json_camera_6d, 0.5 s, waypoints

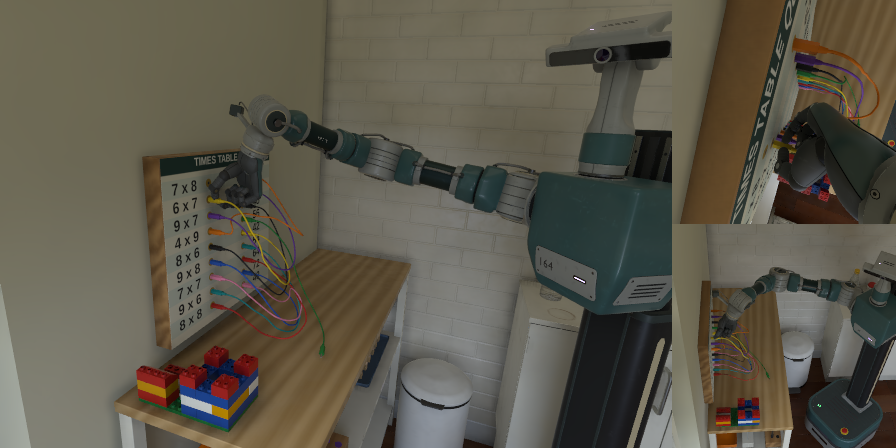R -262 -45 831, -72 66 -23, 21 52 83, 0, tips 17 35 107, 19 56 108, 7 45 63, -10 43 56, -22 41 51. Base. Camera 511, 5 -96 -26
{"arm": {"position": [-0.262, -0.045, 0.831], "rotation": [-0.666, -0.544, 0.511, 0.211, 0.519, 0.828], "gripper": 0.000, "thumb": [0.017, 0.035, 0.107], "index": [0.019, 0.056, 0.108], "middle": [0.007, 0.045, 0.063], "ring": [-0.010, 0.043, 0.056], "little": [-0.022, 0.041, 0.051]}, "base": [0.000, 0.000, 0.000]}

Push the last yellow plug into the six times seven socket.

{"arm": {"position": [-0.267, -0.045, 0.834], "rotation": [-0.665, -0.545, 0.510, 0.209, 0.520, 0.828], "gripper": 0.000, "thumb": [0.022, 0.059, 0.089], "index": [0.023, 0.034, 0.091], "middle": [0.007, 0.045, 0.063], "ring": [-0.011, 0.043, 0.057], "little": [-0.021, 0.041, 0.052]}, "base": [0.000, 0.000, 0.000]}
